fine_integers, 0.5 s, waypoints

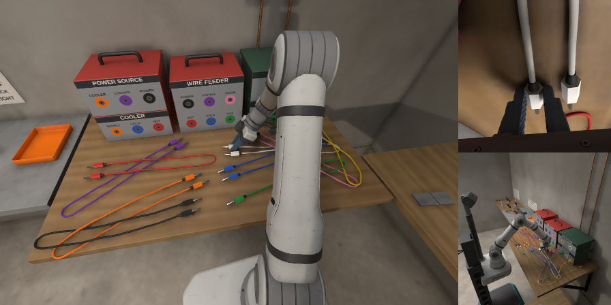R 588 -46 17, 11 49 -87, -97 22 0, 18. Base. Head -15 47. Camera 1 130 624, 66 -17 -73, -25 -97 0
58758,-4625,1746,-16786,21088,4529,1808,0,0,0,-2557,8148

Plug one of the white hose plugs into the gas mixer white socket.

58505,-5592,4746,-15649,21811,4239,0,64,3,5,-2553,8147
